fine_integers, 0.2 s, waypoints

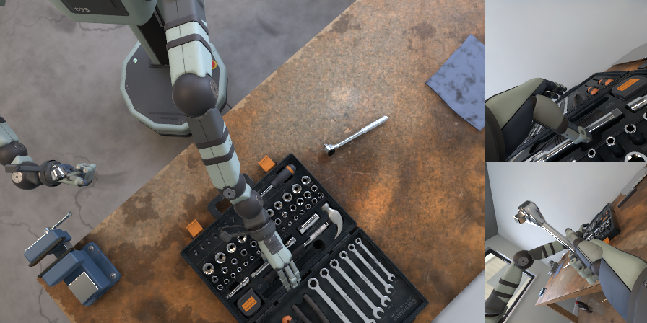R 488 18 172, -68 66 32, 68 73 -5, 0, tips 54 81 66, 19 36 48, 4 36 44, -10 35 41. L 745 474 70, 63 22 -75, -53 -58 -62, 81, tips 13 11 102, 18 -88 105, 4 -89 105, -10 -90 103. Camera 568 378 984, -11 -1 -99, -6 100 0
48845,1849,17182,-5083,-11634,-6225,0,5388,8052,6648,1877,3631,4836,400,3604,4387,-994,3528,4071,74542,47426,7022,-23222,10522,-7073,8060,1295,1086,10226,1805,-8789,10468,351,-8931,10546,-1040,-8992,10259

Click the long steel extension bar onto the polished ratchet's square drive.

48895,1931,17191,-5105,-11667,-6212,0,5376,8011,6718,1881,3804,4676,400,3850,4413,-1011,3680,3940,74786,47621,7042,-23126,10474,-7081,7193,996,587,10326,1804,-8875,10467,355,-8946,10544,-1036,-8990,10261
